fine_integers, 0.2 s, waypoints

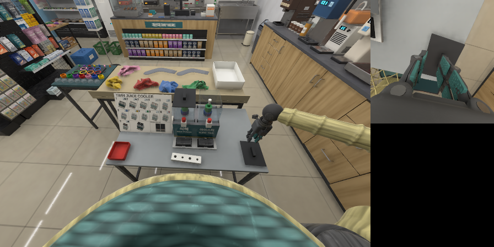R 567 -415 148, 0 1 -100, -6 -100 -1, 34. Base. Head 1 50. Camera 127 1 812, 64 2 -77, 3 -100 0
56716,-41537,14791,-31333,931,-5,3362,0,0,0,253,8795

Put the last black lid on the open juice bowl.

54626,-44302,11292,-31331,1037,1,3361,0,0,-2,249,8795
